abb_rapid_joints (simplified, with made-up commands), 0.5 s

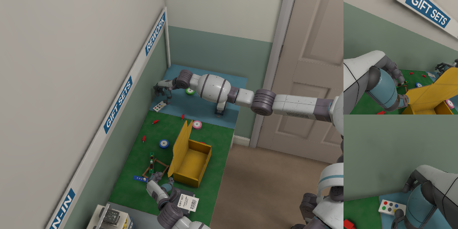R joints 91 7 -18 35 14 -56 38, 1100 -200 62, 14 30 -95, 90 -43 0, 30, tips 24 23 135, 24 93 136, 8 55 93. L joints 60 53 -21 91 95 -50 28, 811 322 190, 5 -83 -56, -100 -5 -2, 35, tips 22 -29 153, 30 -84 155, 6 -85 154. Torso joints 431. Camera 378 973 1686, 30 -53 -79, -90 -43 -5
T_ROB_R: MoveAbsJ [91.1,6.8,-17.9,35.1,14.0,-56.1,37.6], v10, fine, tool0;
T_ROB_R: g_MoveTo 29.9;
T_ROB_R: Set_thumb [24.0,23.5,134.5];
T_ROB_R: Set_index [24.3,93.0,135.9];
T_ROB_R: Set_middle [8.5,54.5,93.0];
T_ROB_L: MoveAbsJ [59.6,53.1,-21.0,91.5,94.9,-50.5,27.9], v10, fine, tool0;
T_ROB_L: g_MoveTo 35.0;
T_ROB_L: Set_thumb [21.8,-29.4,153.2];
T_ROB_L: Set_index [30.0,-84.2,154.7];
T_ROB_L: Set_middle [6.0,-85.3,154.2];
Set_torso [431.1];

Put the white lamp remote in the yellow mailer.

T_ROB_R: MoveAbsJ [91.2,6.2,-18.0,33.1,13.6,-54.1,37.8], v30, fine, tool0;
T_ROB_R: g_MoveTo 30.0;
T_ROB_R: Set_thumb [24.0,23.4,134.5];
T_ROB_R: Set_index [24.4,93.2,136.0];
T_ROB_R: Set_middle [8.4,54.5,92.2];
T_ROB_L: MoveAbsJ [59.6,53.1,-21.0,91.4,95.0,-50.5,27.8], v10, fine, tool0;
T_ROB_L: g_MoveTo 34.3;
T_ROB_L: Set_thumb [21.7,-30.5,153.2];
T_ROB_L: Set_index [29.8,-84.9,154.6];
T_ROB_L: Set_middle [6.0,-84.9,154.2];
